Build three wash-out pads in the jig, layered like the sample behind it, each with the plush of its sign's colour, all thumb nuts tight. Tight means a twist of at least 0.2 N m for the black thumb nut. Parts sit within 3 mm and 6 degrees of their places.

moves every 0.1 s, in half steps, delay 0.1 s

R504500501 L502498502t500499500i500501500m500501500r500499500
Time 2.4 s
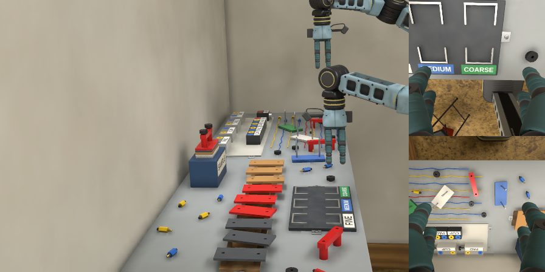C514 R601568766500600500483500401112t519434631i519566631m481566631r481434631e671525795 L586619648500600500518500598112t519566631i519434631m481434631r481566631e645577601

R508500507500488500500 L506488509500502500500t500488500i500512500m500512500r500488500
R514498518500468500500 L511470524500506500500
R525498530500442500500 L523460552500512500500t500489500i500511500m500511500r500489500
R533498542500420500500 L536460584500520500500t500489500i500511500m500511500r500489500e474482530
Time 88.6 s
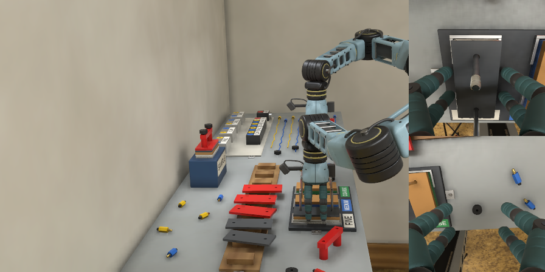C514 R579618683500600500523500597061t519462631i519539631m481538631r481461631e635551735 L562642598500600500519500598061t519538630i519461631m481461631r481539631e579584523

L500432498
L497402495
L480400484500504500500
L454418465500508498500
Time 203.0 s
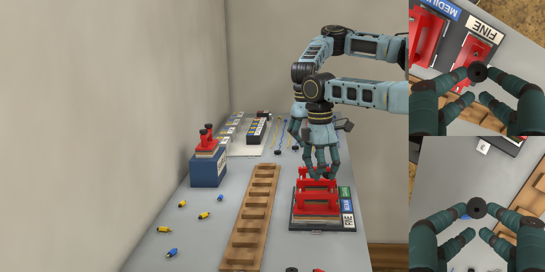C514 R571620689500600501405501470022t519481631i519519631m481511629r481489629e609547756 L565616593500600500529500404021t518519631i519482631m481489629r481511629e621562540

R449478372498456500500t500504498i500493498m500500501r500499500 Lt500492497i500513495m500506498r500494498
R451478375496458503500t500505498i501491497m500497499r500502499 Lt500490497i500516494m500509497r500491497
R459482392496464503500t500506498i501490497r500504498 Li499515494m500507497r500493497
R468484415498472502500t500508498i501487496m500494497r500507498 Lt500492498i499513495m500502499r500498499
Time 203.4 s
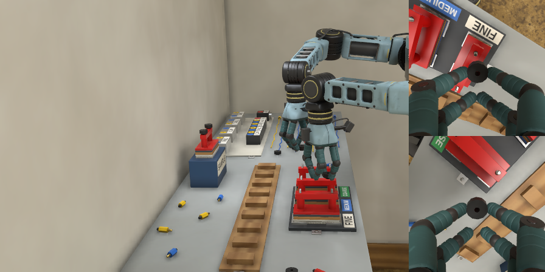C514 R562616667501600501415501447021t519482631i519519631m481512630r481488629e601549735 L565616593500600500529500404020t518519631i519483631m481493628r481507628e621562540

R481490449498482502500t500510497i501484494m500492496r500508497 Lt500493498i499511496m500499500r500501500
Rm500493497 Lt500495499i499509497m500498501r500502501
Rt500508497i501486495m500497499r500502499 Li499508498m500497502r500503501
Rt500506499i501489497m500501501r500499501 Lt500496499i499507498m500497501r500503501
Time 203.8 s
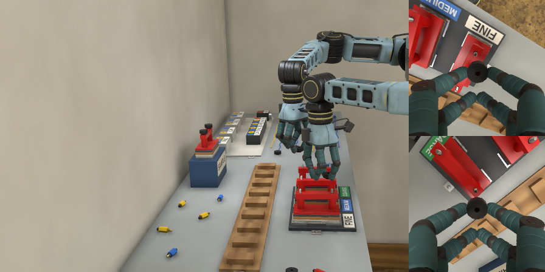C514 R558614658500600500421500439020t519482631i519519631m481507627r481493627e599550723 L565616593500600500529500404020t518519631i519483631m481492628r481508628e621562540

Rt500505498i501491497m500503501r500497501 Lm500497501r500503501
Rt500504499i501492498m500504502r500496502 Lt500497499i499506498m500497501r500503501
R502498500t500504499i501494498m500504501r500496501 Li499505498m500497501r500503501
Ri501494498m500504501r500496501 L503498504t500496499i499507498m500499500r500501500
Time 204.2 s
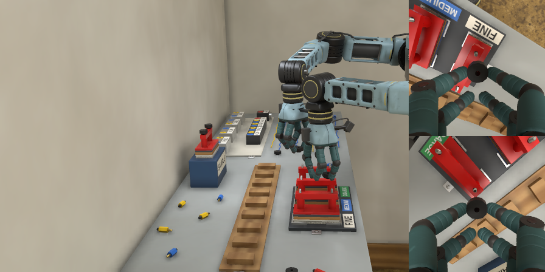C514 R558614658500600500421500439021t519482631i519519631m481509628r481491629e599550723 L565616593500600500529500404021t518520631i519482631m481489629r481511629e621562540

Ri501493498m500502501r500498501 L503498505t500494498i499509497m500502499r500498499
Rt500505499i501491498m500499500r500501500 Lt500492498i499512496m500505498r500495498
Rt500507498i501489497m500496499r500504499 Li499513496m500506498r500494498
Ri501489497 Lt500491497i499514495m500506498r500494498
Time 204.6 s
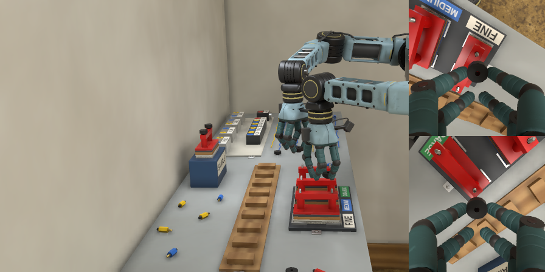C514 R558614658500600500421500439021t519481631i519519631m481511629r481489629e599550723 L565616593500600500529500404020t518519631i519482631m481491629r481509628e620562540

Rt500506498i501491497m500499499r500501499 Lt500493498i499513496m500503499r500498499
Rt500504499i501493498m500502501r500498501 Lt500494499i499510497m500499501r500501501
R506510499t500503499i501495498m500505501r500495501 L509508502t500496499i499507498m500496502r500504502
R513530493i501496499m500505502r500495502 L516526507t500497499i499506498m500495502r500505502
R516544490500500498500t500502500i501496499 L520538508t500497499i499505499m500495502r500505502
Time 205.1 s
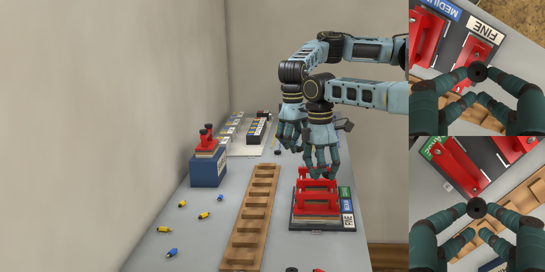C514 R558615658500600500421500439021t519481631i519519631m481510629r481489629e599550723 L565616593500600500529500404021t518519631i519482631m481492629r481508628e620562540

R515542493t500504499i501494498m500501500r500499500 L516538507i499504499m500496501r500504501
R510532498t500506499i501490497m500497499r500503499 L509528504t500498500m500496501r500503501
R504524501t500505498i501491497m500497499r500503499 L505522503i499504499r500503501
R505516503i501493498m500498500r500502500 L503516504t500497499m500499500r500501500
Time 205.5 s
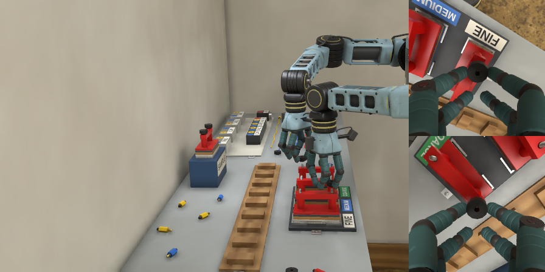C514 R560622657501600500421500439022t519481631i519519631m481513630r481487630e598553722 L568622594500600500529500404022t518520631i519482632m481487630r481513630e621563540

R503510504t500503499i501494498m500501500r500499500
R502502502i501495499m500502501r500498501 Lt500497499i499504499
Ri501494498 Lt500497499i499506498m500501500r500499500
Rt500504499i501493498m500500501r500500499 Lt500495499i499509497m500504499r500496499
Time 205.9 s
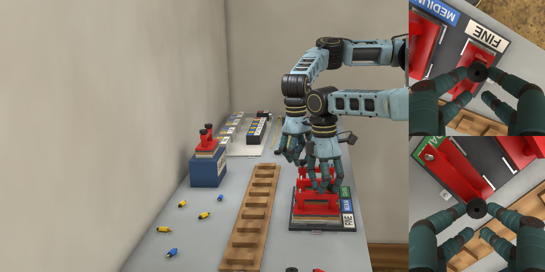C514 R560624657501600500421500439022t519481631i519519631m481512629r481488630e598555722 L568624594500600500529500404022t518520631i519482632m481486630r481514630e621563540

Ri501493498m500499500r500501500 Lt500494498i499510496m500505498r500495498
Ri501493498
Ri501494498m500500499r500499500 Lt500495499i499508498m500501500r500499500
R503500505i501494498m500501500 Lt500496499i499506498m500499501r500501501
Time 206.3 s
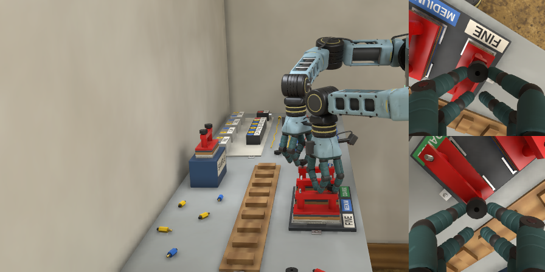C514 R560624657500600500421500439022t519481631i519519631m481512630r481488630e598554722 L568624594500600500529500404021t518519631i519482631m481490629r481510629e621563540

R506500507t500503499i501495498m500502500r500498500 Li499507498m500499501
Ri501495498m500501500r500499500 Li499506498m500498500r500502500
Rt500505499i501492498m500498500r500502500 Lt500497499i499505498m500498500r500502500
Rt500507498i501488496m500494498r500506498 Li499505499m500497501r500503501
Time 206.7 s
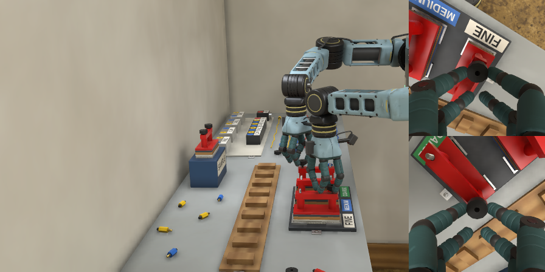C514 R560624657500600500421500439022t519481631i519520631m481513630r481487630e598554723 L568624594500600500529500404021t518519631i519482631m481489630r481511630e621563540

Rt500509497i501485495m500492497r500509497 Li499504499
Rt500507498i501488496m500495498r500505498 Lt500495498i499509497m500502499r500498499
R502502502t499504499i501491497m500501500r500499500 L502500502t500494498i499511496m500505498r500495498
R502506500t499503499i501493498m500504501r500495501 L503504504r500496498
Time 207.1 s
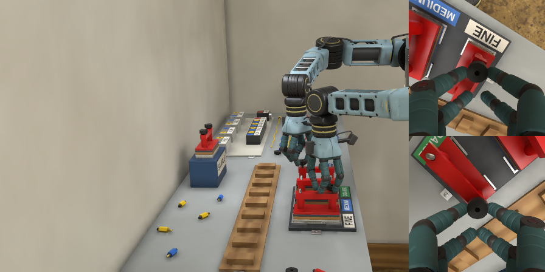C514 R560624657500600500421500439021t519483631i519519631m481507628r481493628e598554723 L568624594500600500529500404021t518519631i519482632m481487630r481513630e621563540

R507506503500530500500t500502500i502494499m500505502r500494502 L504506507500530500500t500494498i499512496m500504498r500496498
R511504506500576500500i501495499m500505502r500495502 L503504516500578500500t500493498i499512496m500504499r500496499
R520500508500616502500i501494498r500497501e502484510 L505502522500620500500i499512496m500502499r500497499
R524500507500636502500t500503499i501494499e501482506 L507500525500640500500i499512496
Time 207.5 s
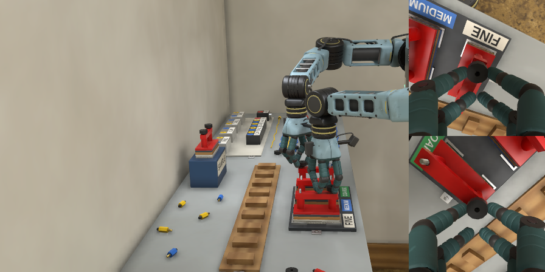C514 R561625657501600500412500452022t518481631i519519631m481511629r481488629e598555723 L568625595500600500513500401020t518519631i519482631m481492628r481508628e620564540

R525500503500642500500i501495499e500484502 L513500524500644500500i499511496
R524500497500644500500t500502499i501496499m500502500r500499500e502486498 L517500521500646502500t500494499i499510497m500499501r500501501
R523500493500644500500i501496499r500499501e500488490 L520500518500646502500i499509497
R520500488500644500500t500504499i501495498m500499500r500501500e502488489 L523500514500646502500i499509498m500498501r500502501
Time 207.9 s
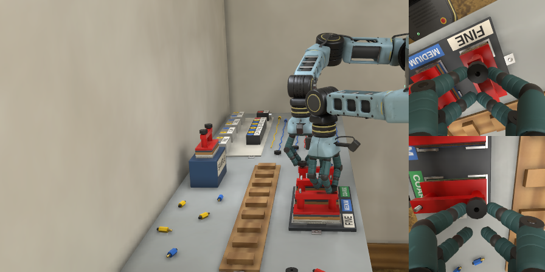C514 R564625658500600500405500532022t518481631i519519631m481513630r481486630e599551724 L569625599500600500435500424020t518519631i519483631m481492628r481507628e619565541

R517498484500644500500t500507498i501490497m500495498r500505498e503484483 L524500507500646500500t500495499i499507498m500498501r500502501
R513500483500644500500t500510497i501487496m500491497r500509497 L525500503500646500500t500496499i499506499m500497501r500503501
R508500480500644500500t500509497i501487496 L526502499500646500500i499505499m500496501r500504501
R504498479500644500500i501489497m500496499r500504499 L525502493500646500500t500497499i499504499m500496501r500504501
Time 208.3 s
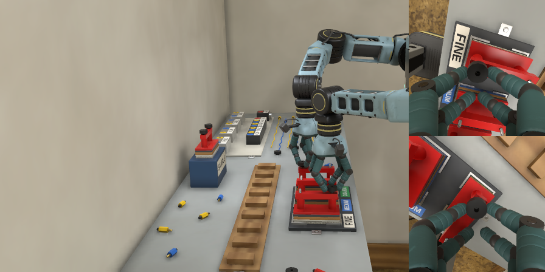C514 R567625655500600500462500593021t518481631i519518631m481511629r481489629e599549722 L573625601500600500400500502021t519519631i519482631m481490629r481509629e620564541

R498498480500644500500t500506498i501491497m500501500r500499500 L522502489500646500500i499504499r500504501
R494498481500644500500t500505499i501493498m500504502r500496502 L519500484500646500500t500498500i499504499m500497501
R490500484500642502500t500504499i501494498m500505502r500495502 L514500481500646500500t500496499i499506498m500501500r500499500
R487500486500642502500t500503500i501495499m500505502r500495502 L510500480500646500500t500494498i499510496m500504498r500495498
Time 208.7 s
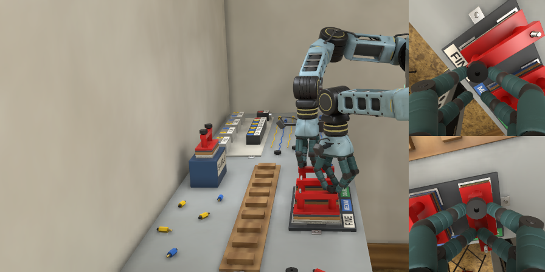C514 R567625651501600500546500589021t518481631i519519631m481508628r481492628e599547717 L576625599500600500437500578021t519519631i519482632m481487630r481513630e623563539

R484500491500642502500i501496499m500504501r500496501 L506502478500646500500i499510497m500505498
R480498494498644500500t501503499i501497499m500503501r500496501 L499502478500646500500i499509497m500503499r500497499
R480498500498644500500m500503501e503490477 L494500479500646500500
R480498504500644500500 L490500482500646500500i499511497m500502500r500498500
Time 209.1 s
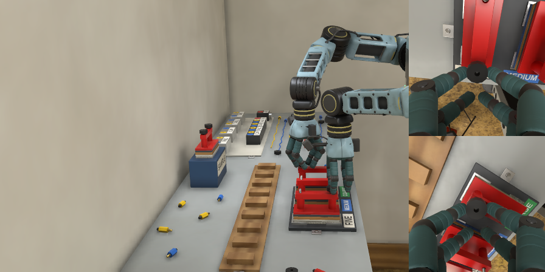C514 R564625649500600500597500524022t518481632i519519631m481513630r481487630e600546712 L577626595500600500519500598020t519519631i519482631m481490629r481509629e627560538

R481498508500644500500t500502499 L487500484500646500500t500494498m500502499
R482498512500644500500t500505499i500493498m500497499r500503499e501502496 L483500489500646500500i499511497
R485498517500642502500t500507498i500490497m500494498r500506498e500500500 L480500494500646500500t500495499i499510497m500499500r500501500
R490498520500642500500t500509498i500488496m500492497r500508497 L479500498500646500500t500496499i499509497
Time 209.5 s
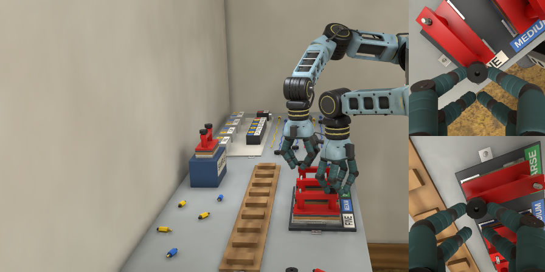C514 R560625649500600500581500442022t518481631i519519631m481515631r481485630e601544710 L575626592500600500587500549020t519519631i519482631m481492628r481508629e628559538

R495498524500642500500t500508498r500506498 L478500503500646500500i499508497m500497501r500503500
R499498525500644500500t500506498i500491497m500499499r500501499 L479500508500646500500i499507498r500502501
R502498520500614500500t500504499i500493498m500503501r500497501 L486500509500616502500i499508497
R502498512500568500500t500503499i500494498m500505502r500495502 L493500508500570502500t500494498i499511496m500503499r500497499
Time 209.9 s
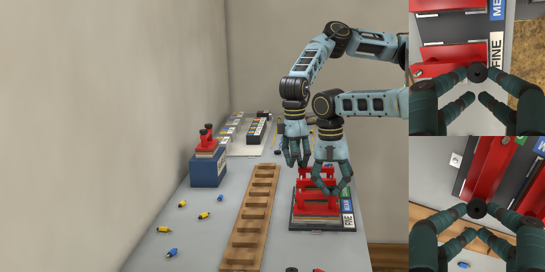C514 R558625653500600500510500400021t518482631i519519631m481508628r481492628e601542711 L571626591501600501593500464021t519519631i519482631m481490629r481510629e625561538

R503498505i500495499m500505502r500495502 L499500504t500492498i499513496m500505499r500495498
Rt500502499m500504501 Lm500505498
Ri500496499m500503501r500497501 Lm500503499
Ri500497499 L502500502498500500500t500494499i500511497m500501500r500499500
